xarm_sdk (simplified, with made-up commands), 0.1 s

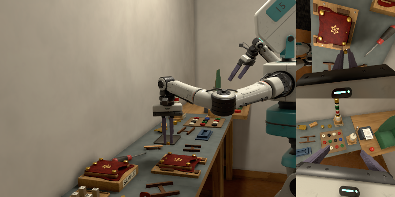R 462 -330 1132, 57 -3 -82, -6 -100 0, 128. L 441 473 927, 1 0 -100, 79 61 0, 16. Base. Camera -331 1575 1338, 61 -77 -16, -79 -62 -4
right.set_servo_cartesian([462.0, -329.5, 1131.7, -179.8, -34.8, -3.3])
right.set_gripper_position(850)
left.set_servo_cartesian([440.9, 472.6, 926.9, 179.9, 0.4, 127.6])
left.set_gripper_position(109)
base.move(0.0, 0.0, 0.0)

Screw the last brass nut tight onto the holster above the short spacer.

right.set_servo_cartesian([462.4, -329.4, 1131.6, -179.9, -34.8, -3.3])
left.set_servo_cartesian([425.7, 503.6, 926.3, 180.1, 0.2, 140.2])
left.set_gripper_position(49)
